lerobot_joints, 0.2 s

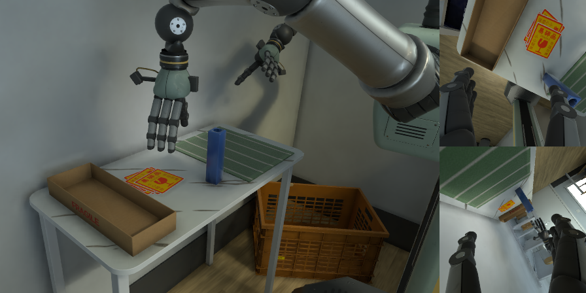R joints 85 63 -75 106 -52 35 3, 540 -135 245, 7 84 -54, -85 33 40, 126, tips 0 -75 145, 23 74 147, 0 74 147, -23 74 147. L joints 136 49 -131 100 -82 27 -122, 519 353 211, 0 0 -100, 26 -97 0, 126, tips 0 76 145, 23 -74 147, 0 -74 147, -23 -74 147. Torso joints 594. Base. Camera 85 960 516, 42 -81 -41, -87 -48 6
{"right_j1.pos": 85.5, "right_j2.pos": 63.5, "right_j3.pos": -74.7, "right_j4.pos": 106.5, "right_j5.pos": -51.9, "right_j6.pos": 35.3, "right_j7.pos": 3.0, "right_grip.pos": 100, "right_thumb_x.pos": 0.0, "right_thumb_y.pos": -75.3, "right_thumb_z.pos": 145.1, "right_index_x.pos": 23.0, "right_index_y.pos": 73.6, "right_index_z.pos": 146.7, "right_middle_x.pos": 0.0, "right_middle_y.pos": 73.6, "right_middle_z.pos": 146.7, "right_ring_x.pos": -23.0, "right_ring_y.pos": 73.6, "right_ring_z.pos": 146.7, "left_j1.pos": 135.9, "left_j2.pos": 49.1, "left_j3.pos": -130.7, "left_j4.pos": 100.4, "left_j5.pos": -81.6, "left_j6.pos": 27.0, "left_j7.pos": -122.1, "left_grip.pos": 100, "left_thumb_x.pos": 0.0, "left_thumb_y.pos": 75.7, "left_thumb_z.pos": 144.9, "left_index_x.pos": 23.0, "left_index_y.pos": -74.0, "left_index_z.pos": 146.6, "left_middle_x.pos": 0.0, "left_middle_y.pos": -74.0, "left_middle_z.pos": 146.6, "left_ring_x.pos": -23.0, "left_ring_y.pos": -74.0, "left_ring_z.pos": 146.6, "t1.pos": 593.7, "forward.pos": 0.0, "left.pos": 0.0, "turn_left.pos": 0.0}

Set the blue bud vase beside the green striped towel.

{"right_j1.pos": 92.9, "right_j2.pos": 57.6, "right_j3.pos": -81.2, "right_j4.pos": 107.3, "right_j5.pos": -50.9, "right_j6.pos": 33.9, "right_j7.pos": 0.3, "right_grip.pos": 100, "right_thumb_x.pos": 0.0, "right_thumb_y.pos": -75.3, "right_thumb_z.pos": 145.1, "right_index_x.pos": 23.0, "right_index_y.pos": 73.6, "right_index_z.pos": 146.7, "right_middle_x.pos": 0.0, "right_middle_y.pos": 73.6, "right_middle_z.pos": 146.8, "right_ring_x.pos": -23.0, "right_ring_y.pos": 73.6, "right_ring_z.pos": 146.8, "left_j1.pos": 135.9, "left_j2.pos": 49.2, "left_j3.pos": -130.7, "left_j4.pos": 100.5, "left_j5.pos": -81.5, "left_j6.pos": 27.0, "left_j7.pos": -122.0, "left_grip.pos": 100, "left_thumb_x.pos": 0.0, "left_thumb_y.pos": 75.7, "left_thumb_z.pos": 144.9, "left_index_x.pos": 23.0, "left_index_y.pos": -74.0, "left_index_z.pos": 146.6, "left_middle_x.pos": 0.0, "left_middle_y.pos": -74.0, "left_middle_z.pos": 146.6, "left_ring_x.pos": -23.0, "left_ring_y.pos": -74.0, "left_ring_z.pos": 146.6, "t1.pos": 594.4, "forward.pos": -0.1, "left.pos": -0.1, "turn_left.pos": 0.0}
